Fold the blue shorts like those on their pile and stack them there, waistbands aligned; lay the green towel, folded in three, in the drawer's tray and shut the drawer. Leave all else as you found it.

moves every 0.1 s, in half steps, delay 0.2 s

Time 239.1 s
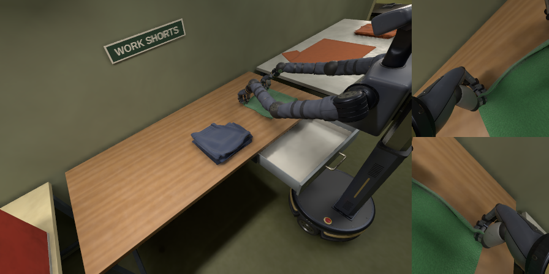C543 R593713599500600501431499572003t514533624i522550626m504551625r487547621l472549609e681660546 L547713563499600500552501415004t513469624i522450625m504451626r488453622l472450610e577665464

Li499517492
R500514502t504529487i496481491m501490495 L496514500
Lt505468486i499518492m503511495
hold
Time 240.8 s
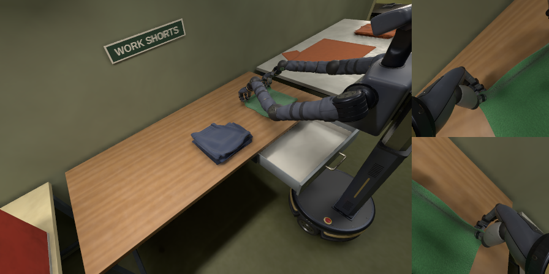C543 R594707597499600502431498573001t514536623i521551626m506552626r487547622l472549609e686660548 L548706561499600502554502416000t514465624i521449626m502452626r488453622l472451610e574666460

R517466477504500504500 L518466475504500502500
R522468473504500504500 L520468471504500502500
R526472471504500504500 L524472469506500504500
R526478469504500504500 L526478469506500504500
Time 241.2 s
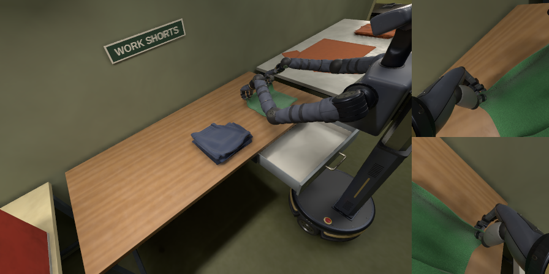C543 R597700594496600505432494573001t514536623i521551626m506552626r487547622l472549609e693660550 L551700557497600505554506416000t514465624i521449626m502452626r488453622l472451610e571668455

R528484468504500504500 L526484466506500504500
R528488464506498504500 L526488464506500502500
R530490462506500504500e546508505 L528492462506500502500
R530492460506500506500m499489495e544506503 L530494460506500504500e490516461
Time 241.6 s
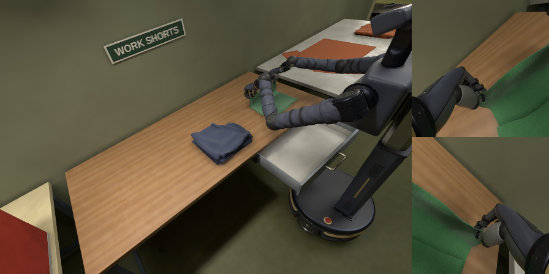C543 R602695587493599508433489573001t514536623i521551626m506552626r487547622l472549609e701662551 L557694550494599509554511417000t514465624i521449626m502452626r488453622l472451610e569672448

R532496460506500506500 L530496460506500504500
R532500462506500506500 L530500462508500504500
R530506464506500504500t504529488i497479491 L530506464508500504500
R528512466506500504500 L528512464508500504500
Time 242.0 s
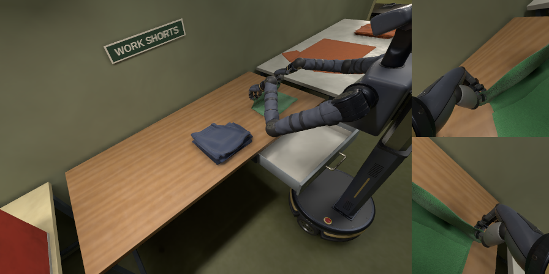C543 R609693579488598513433483572000t514536623i521551626m503551626r487547622l472549609e710665552 L563693542491599514554517418000t514465624i521449626m502452626r488453622l472451610e567676440

R526518466506500506500t504529487i497479490m502489495 L526518464506500504500
R526524466506500506500t504530487 L526524466506500504500
R526526469506500506500m502488494 L524526469508500504500
R524526471506500504500 L522526471508500504500
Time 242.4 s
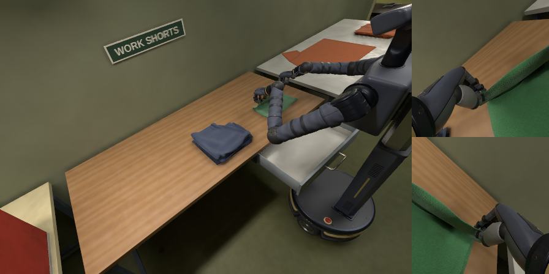C543 R614695571484597517434476571000t514536623i522551626m503551626r487547622l472549609e718668550 L569695535487597520553524419000t514465624i521449626m502452627r488453622l472451610e568681431

R522526473506500504500 L520524473506500504500
R520526475506500504500 L520524475506500504500
R519526477506500504500e527510490 L517526477506500504500
R517524479504500504500 L515526479506500504500e504510470
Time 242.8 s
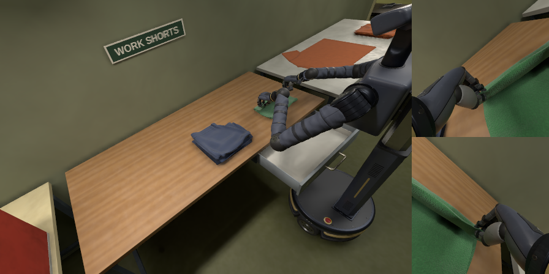C543 R619700565480596522435471570000t514537624i522552626m501550626r487547622l472549609e725673546 L573700529484596525552530420000t514465624i521449626m502452627r488453622l472451610e570686423

R515524483504500504500 L515524481504500504500
R513524483504500504500 L513522483504500502500
R511522487504500504500 L511522485504500502500
R509516489 L507516488504500502500
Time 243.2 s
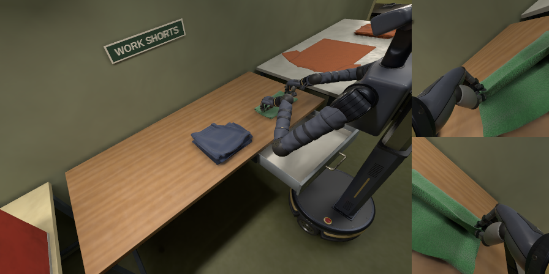C543 R623706561477594525436466569000t514537624i522552626m501550626r487547622l472549609e730675544 L577706524481594529551534421000t514464624i521449626m502451627r488453622l472451610e571689417

hold
hold
hold
Rt504525489i498483492m503493495r500503501l499503501 L500500500t504473488i498516493m503507495r499497500l499497500
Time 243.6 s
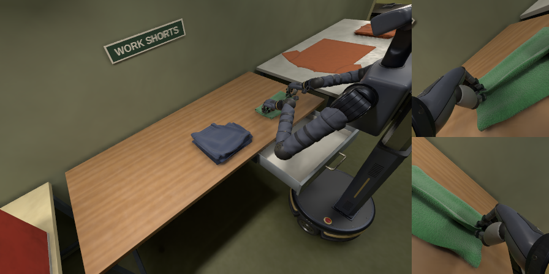C543 R624709559475593527437463568000t514537623i522552626m501550626r487547622l472549609e732677542 L578709522480593531551537422000t514464624i521449626m502451627r488453622l472451610e573690413

R500496502t502505497i499504500m502508499r499512502l497515503 L500496500t502493497i500497500m501492500r498486502l497486502
Rt501481501i501523501m501527500r498529502l498529502 Lt500518500i499475501m500470501r499471502l498472502
R502494500t501471502i503528499m501530500r500535500l501530499 L500496500t499527500i497470500m500470500r499468500l500471500
R502494496t500471502i501525498m501523499r501523498l502519498 L502494498t500528501i497474498m501479498r501479498
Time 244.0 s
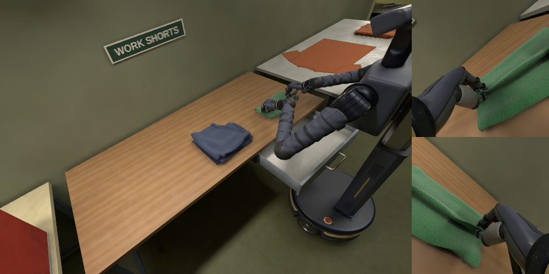C543 R624708559475593527437464568003t515538622i519557627m503556626r487555623l469559612e732677542 L578708522480593531551537422002t515463623i525446626m503445627r486444623l470442611e573690413

R502494494t500486500i500512498l502509498 L504494496t500514500m501489497r502490498l502490498
R504496494r501503499l502505499 L504494494t500504500m501495499r501496499l502494498
R506496494 L504496494t500501500i500499500
R504494494 L504496494
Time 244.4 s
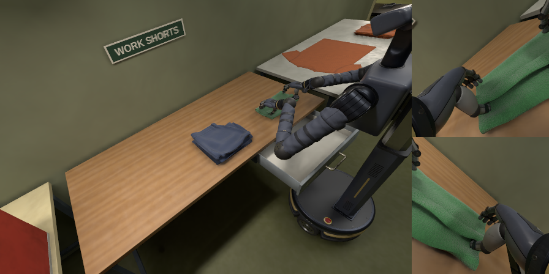C543 R625707558475593527437464568060t515510625i521584625m504584625r487584622l471584610e732677542 L579707522480593531551537422059t515491624i521416625m504417625r487416622l472416610e572690413

R504494494 L504496494
R504496494 L504494494
R504496494 L504494494
R504494494 L504494494t500499500
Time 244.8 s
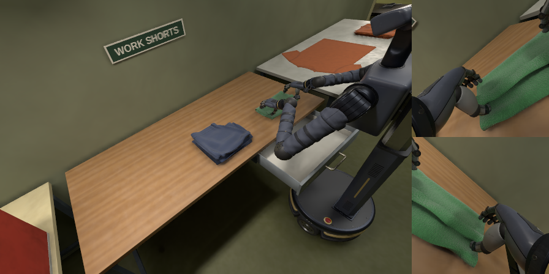C543 R626706557475593527437464568061t515509624i521585625m504584625r488585622l473587610e733677542 L580706520480593531551537422061t515491624i521416625m504415625r487415622l473413609e572690413

R504494494 L504496494
R506492492 L506494492
R509490490 L509490489
R509488489 L511486489
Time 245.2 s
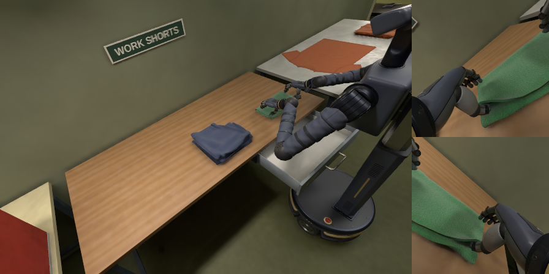C543 R627705556475593527437464568061t515509624i521585625m504584625r488585622l473587610e734677542 L581705519480593531551537422060t515491624i521416625m504415625r487415622l473413609e572690412

R509488489 L509488489
R509490489 L509488490
R507490488 L507490490
R504494492 L504492492
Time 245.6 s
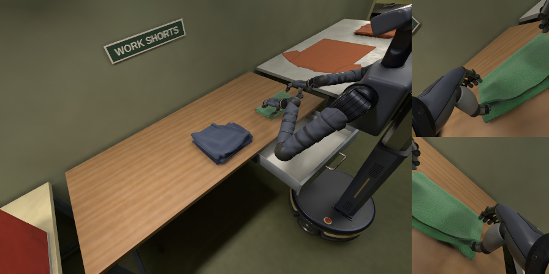C543 R629703554475593527437464568061t515509624i521585625m504584625r488585622l473587610e735676542 L582703517480593531551537422060t515491624i521416625m504415625r487415622l473413609e572690411

R502498498
L500500500
hold
R500496500500498500500 L500498500500502500500
R502486502500492498500 L498486500498508500500
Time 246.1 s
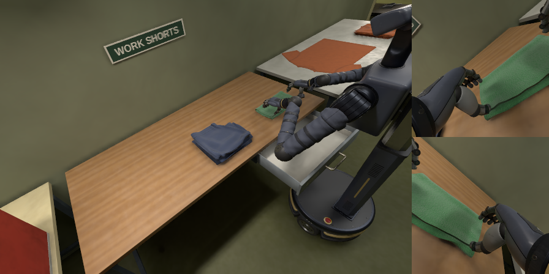C543 R629702552475593527437464568061t515509624i521585625m504584625r488585622l473587610e736676542 L583702515480593531551537422060t515491624i521416625m504415625r487415622l473413609e572690411

R504474504498484496500 L496474500496516498500
R504466506496478496500 L492468500494520498500
R504464506494476496500 L492466500492524498500
R504468506494474494500e521452521 L492470502492526496500
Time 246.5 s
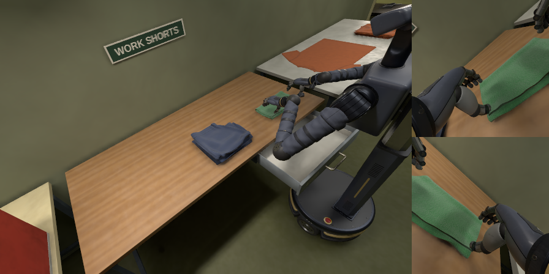C543 R630698553475594524431465563061t515509624i521585625m504584625r488585622l473587610e737673544 L583698515483594531545535418060t515491624i521416625m504415625r487415622l473413609e570688411

R504476506496472494500e521452519 L492478502492528496500
R502488506496470494500 L490488501494530498500
R502496508498468494500 L492494504494532502500e469460486
R502498508500466494500 L492498504494534502500
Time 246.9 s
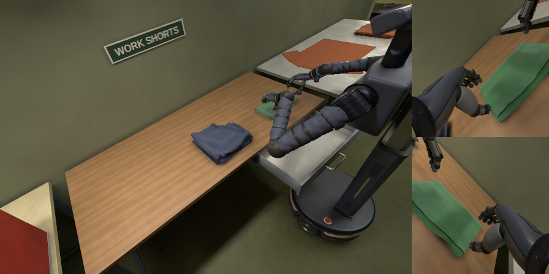C543 R631692554475596516418471549061t515509624i521585625m504584625r488585622l473587610e742663548 L581693516491596528528529409060t515491624i521416625m504415625r487415622l473413609e563680410

R502500508500466494500 L492500504494534502500
R500500508500466492500 L490500503492534502500
R498500508500464492500 L492500504492536502500
R498500508498464492500 L490500505494536502500
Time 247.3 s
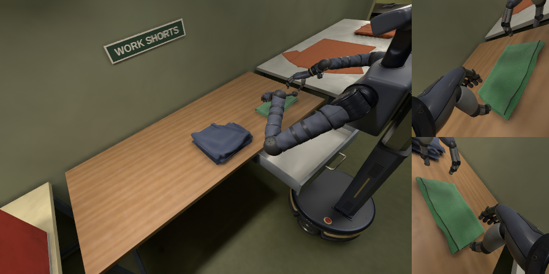C543 R631692555477597510407475528061t515509624i521585625m504584625r488585622l473587610e745656550 L580693516496597525504525403060t515491624i521416625m504415625r487415622l473413609e557672407

R497500510498464492500 L492500506494536502500
R495500510500464492500 L492500506492538502500
R495502510500462494500 L490500505492538502500
R495502510500462494500 L492502508492536502500
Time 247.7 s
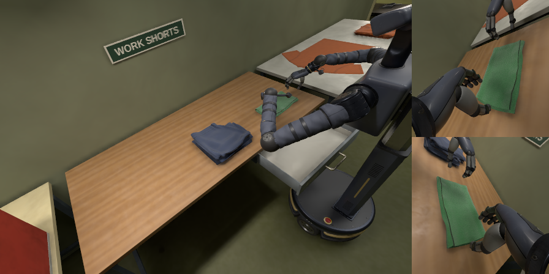C543 R630692557481598504402481502061t515509624i521585625m504584625r488585622l473587610e743651552 L578693517500598520478519404060t515491624i521416625m504415625r487415622l473413609e553666409

R495500510500464492500 L494502508494534502500
R494500508500466492500 L494500508494534502500
R493500510500468494500 L492500508494534502500
R493502510500468494500e463494510 L494502508494532502500
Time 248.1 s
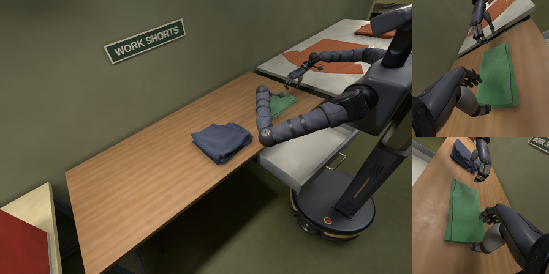C543 R630693559486599500404486476061t515509624i521585625m504584625r488585622l473587610e738651554 L576693518503599514454514412060t515491624i521416625m504415625r487415622l473413609e552663414

R493502510500470494500e461498508 L494502508494530502500
R493500510500472494500e464500506 L494502506494528502500
R494502508500474494500 L496502506494524502500
R494502508500478496500 L496502506496522502500
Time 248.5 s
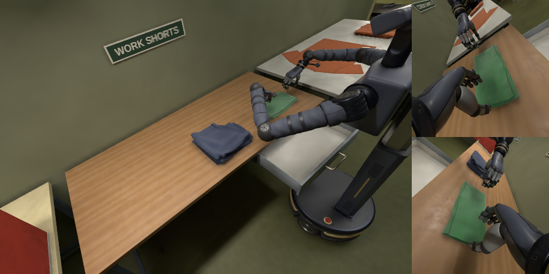C543 R628693561490600497411490455061t515509624i521585625m504584625r488585622l473587610e730650556 L575693520505600508434510425060t515491624i521416625m504415625r487415622l473413609e552662421

R494502506500482496500 L496500506496520502500
L498500504
R500500500500496498500
L500500500500500500500
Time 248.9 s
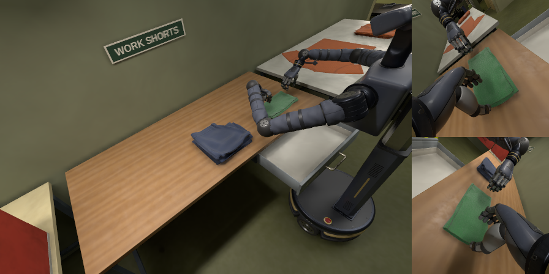C543 R627693562494600496419493442061t515509624i521585625m504584625r488585622l473587610e723651557 L574694521505600504423507436060t515491624i521416625m504415625r487415622l473413609e553661428

hold
hold
R498514500 L500514500
R498528498 L502528498
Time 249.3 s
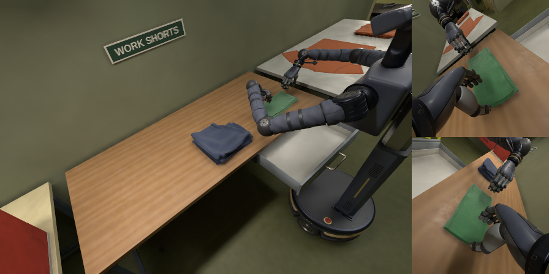C543 R627693562495600496419493441061t515509624i521585625m504584625r488585622l473587610e722651557 L574694521505600504423506436060t515491624i521416625m504415625r487415622l473413609e553661429

R498540496 L502540498
R498544496 L502544498
R498548496 L504546498
R498548496 L504546498
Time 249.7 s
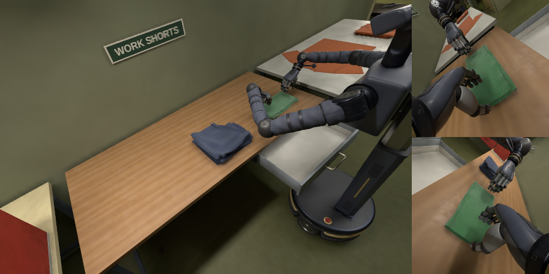C543 R627700562495600496419493441061t515509624i521585625m504584625r488585622l473587610e721653556 L574700521505600504423506436060t515491624i521416625m504415625r487415622l473413609e554663428

R498542498 L504542500
R498534498 L502534500
R498520498 L500520498
R500506498502502500500
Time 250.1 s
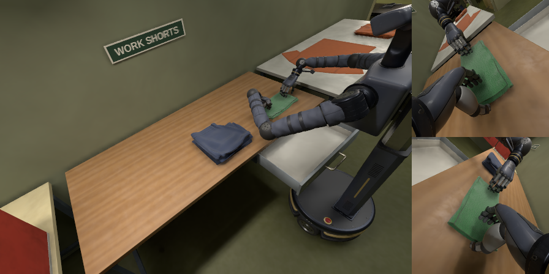C543 R626709561495600496419493441061t515509624i521585625m504584625r488585622l473587610e720657555 L575709521505600504423506436060t515491624i521416625m504415625r487415622l473413609e556667428

hold
R502500500500500500500
L500500500m499501500
hold
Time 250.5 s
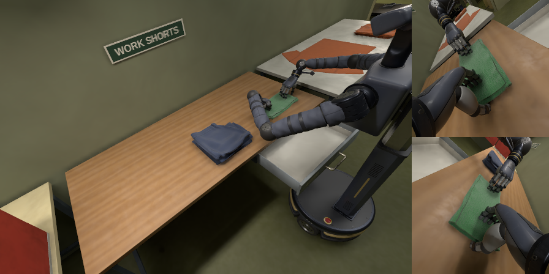C543 R626711561495600497419494442061t515509624i521585625m504584625r488585622l473587610e721658554 L575711521505600504423507436060t515491624i521416625m504415625r487415622l473413609e557668428

hold
R500502500 L500504500
R498506500 L500506500
R498508500 L500508500
R500508500 L500510500
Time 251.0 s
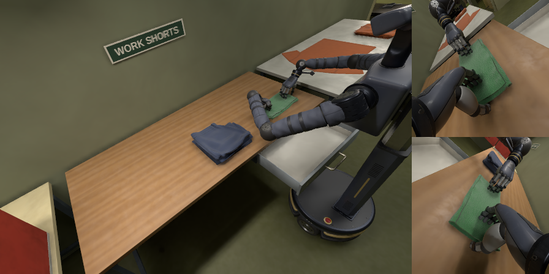C543 R626711561494600496419493442061t515509624i521585625m504585625r488585622l473587610e720659554 L575711521505600504423507436060t515491624i521416625m504416625r487415622l473413609e557668428

R500508500m500500501
R500508500
R500508500
R500508500i501500501 L500508500m501500500
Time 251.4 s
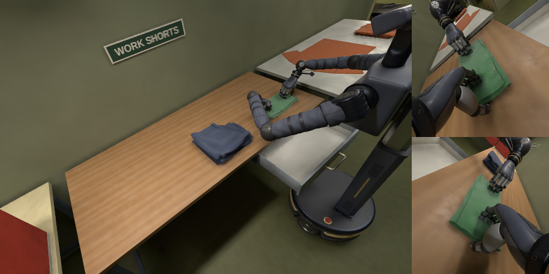C543 R626712561494600496419493442060t515509624i521584625m504584625r488585622l473587610e720659554 L575712521505600505423507436059t515491624i521416625m504416625r487415622l473413609e557668428

Li500499501
R500510500 L500508500
L500510500
Ri500501500m500501501 Lr501500500
Lm500499500
Rm500502500 L500508500498500502500
Ri500502499 Li500498499
Lm500499501
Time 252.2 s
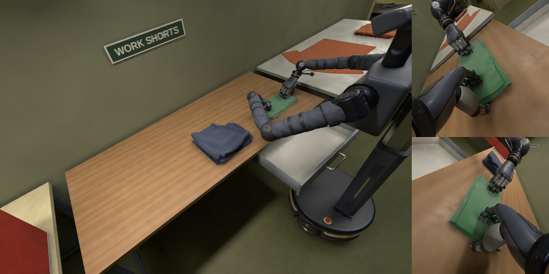C543 R626712561493600496419492442060t515509624i521583626m504583626r488585622l473587610e720659554 L575712521505600505424507436059t515491624i521417626m504416625r488415622l473413609e557668427

hold
Rm500502501 Li500498500
Rt500505500i500496501m500497501r500496500l500497500 Lt500495500i500504500m500504500r500504500l500505500
R500508498498500500500i500494501m500496501r500495500l500496500 L500508502500500498500i500505500m500505500r500505500l500506500
R498510498496500504500t500505500m500495500r500495500 L502508502502500496500t500495500i500506500l500506500
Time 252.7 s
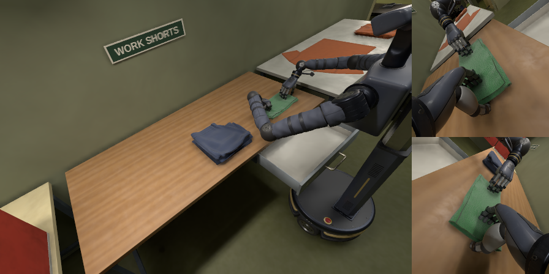C543 R626712561494600496419493442060t515509624i521584625m504584625r488585622l473587610e720659554 L575712521505600505424507436059t515491624i521416625m504416625r488415622l473413609e557668427

Rt500504500i500495500m500495500r500495500l500497499 L502508502502500496500t500496500m500505500r500505500l500506500
R498508498498500502500t500504500i500495500m500495500r500495500l500497500 L502508502t500496500i500505500m500504500r500505500l500506500
Rt500504500i500495500m500495500r500495500l500496500 L502510502500500498500t500496500m500504500r500505500l499506500
R498510498t500504500i500494500m500495500r500495500l500495500 L502510502t500496500i500505500m500504500r500505500l499505500
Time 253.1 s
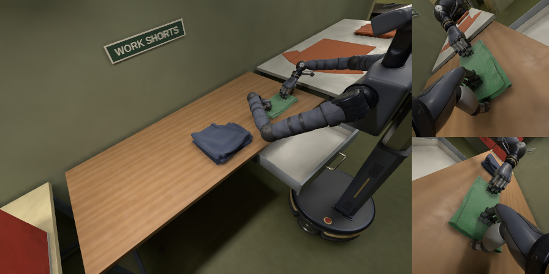C543 R625712560491599494419489442051t515514624i521580626m504580625r488579622l473582609e721660554 L576712521508599507424511436050t515485624i521420625m504420625r488420622l473421609e557669427

R498510498500500500500t500504500i500494500m500495500r500494500 L502510502500500498500m500504500r500505500l500505500
R498510498498500500500t500504500i500494500m500495500r500494500l500496500 L502510502t500496500i500504500m500504500r500505500l500505500
R498510500498500502500t500504500i500493500m500495500r500494500l500495500 L502510502500500498500t500496500i500504500m500504500r500505500l500505500
R498512500498500502500t500504500i500493499m500495500r500494500 L504510502502500498500t500495500i500504500m500504500r500506500l500505500
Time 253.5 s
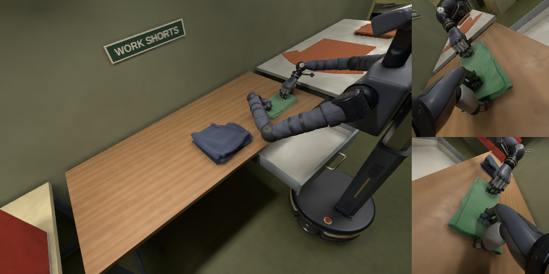C543 R624712560489599493419487442042t515518624i521575626m504575625r488573622l473576609e720661553 L576712522509599509424513436043t515482624i521424625m504424625r488426622l472428609e558670427

R500512498498500502500t500505500i500492499m500495500r500494500l500495500 L504512502502500496500t500495500i500504500m500504500r500506500l500505500
R498512498496500502500t500505500i500493499m500495500r500494499l500495500 L502512502t500495500i500504500m500504500r500506500l500505500
R498512500496500502500t500506500m500495500r500494499l500495500 L502512502500500496500t500495500i500504500m500504500r500506500l500505500
R498512500496500502500t500506500i500494500m500495500r500494500l500495500 L504512504502500494500t500494500i500505500m500504500r500506500l500505500
